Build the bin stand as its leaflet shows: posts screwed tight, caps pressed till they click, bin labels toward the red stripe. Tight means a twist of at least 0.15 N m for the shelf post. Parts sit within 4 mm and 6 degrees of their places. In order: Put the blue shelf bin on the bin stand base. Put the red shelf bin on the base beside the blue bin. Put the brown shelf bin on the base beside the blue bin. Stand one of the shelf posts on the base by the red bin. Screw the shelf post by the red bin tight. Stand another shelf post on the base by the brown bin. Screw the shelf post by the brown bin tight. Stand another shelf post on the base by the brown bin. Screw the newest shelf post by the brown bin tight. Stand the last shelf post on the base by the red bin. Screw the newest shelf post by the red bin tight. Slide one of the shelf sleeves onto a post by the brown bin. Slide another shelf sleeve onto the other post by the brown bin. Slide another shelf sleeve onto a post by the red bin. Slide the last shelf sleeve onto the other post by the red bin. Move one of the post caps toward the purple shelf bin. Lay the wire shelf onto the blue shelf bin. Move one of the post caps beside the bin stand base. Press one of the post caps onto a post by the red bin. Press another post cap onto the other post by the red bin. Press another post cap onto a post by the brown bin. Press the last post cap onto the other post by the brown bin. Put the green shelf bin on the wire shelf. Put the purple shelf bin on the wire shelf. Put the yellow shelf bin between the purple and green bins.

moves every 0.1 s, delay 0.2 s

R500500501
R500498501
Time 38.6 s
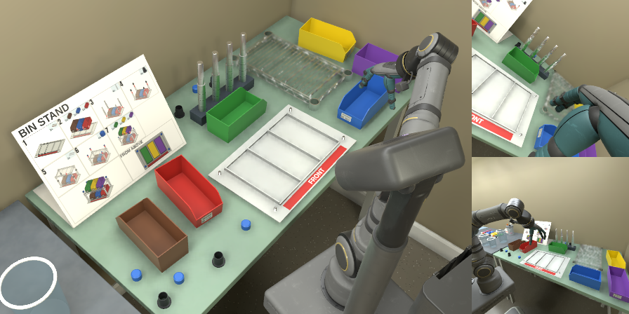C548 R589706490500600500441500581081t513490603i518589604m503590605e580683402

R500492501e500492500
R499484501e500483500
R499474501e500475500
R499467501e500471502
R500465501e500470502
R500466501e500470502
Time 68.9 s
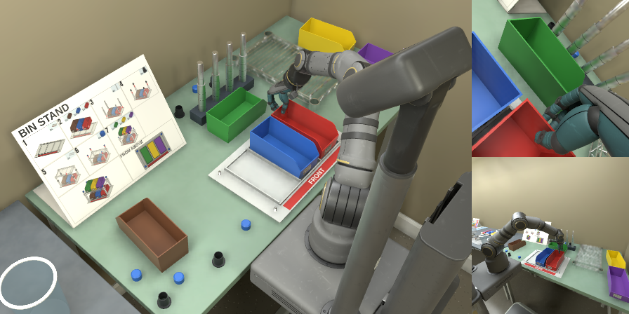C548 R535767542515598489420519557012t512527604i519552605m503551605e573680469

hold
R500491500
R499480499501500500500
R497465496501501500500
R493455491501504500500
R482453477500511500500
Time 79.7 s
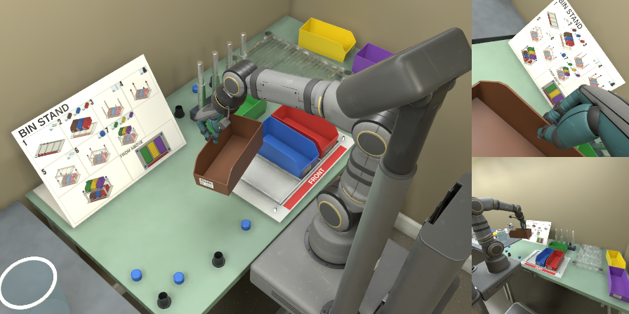C548 R488718463517598491413519546000t512534604i518542605m504543605e566656411

R516500511500473499500
R516501511500473500500
R515501511500474500500
R515503511500474500500
R515503511500474500500
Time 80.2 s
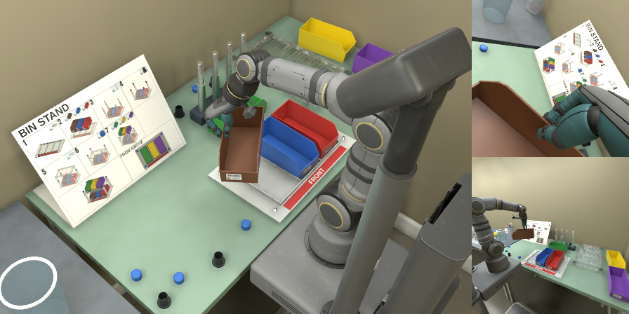C548 R495718467519598497403519513000t512534604i518542605m504543605e567656414

R516505511500474500500
R516506511500474500500
R516507511500473499500
R516509511500473499500
R516510511500473499500
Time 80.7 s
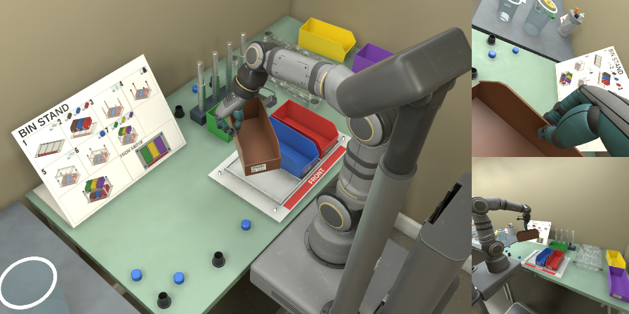C548 R501720471519598504404519478000t512534604i518542605m504543605e564656418

R516513511500474500500
R516516511500474500500
R516521511500474500500
R515527511500474500500
R515534511500476500500
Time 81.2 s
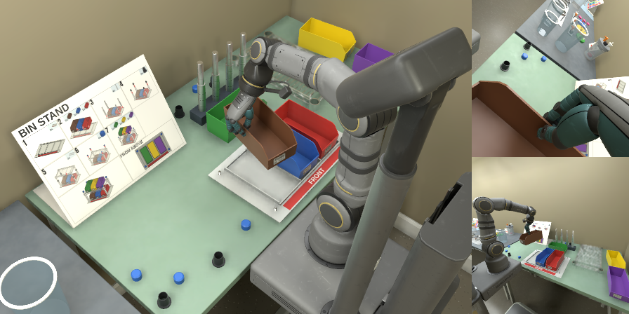C548 R507724475516598510418519446000t512534604i518542605m504543605e560656423

R512539509500480500500
R510542506500485499500
R506538504500490499500
R504532502
R502520501500497500500
